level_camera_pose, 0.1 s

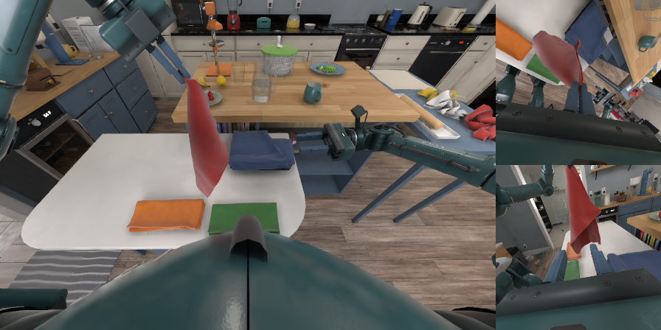R 158 321 363, -99 10 0, 0 -1 100, 44. L -140 137 373, 42 88 21, 74 -46 48, 4. Base. Head 0 49. Camera 1402, 0 75 66, 100 0 0
R539580341401510500500499600044 L465534343542588521574454548004 B500500500 E500500

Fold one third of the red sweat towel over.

L466534343542588521581453536000
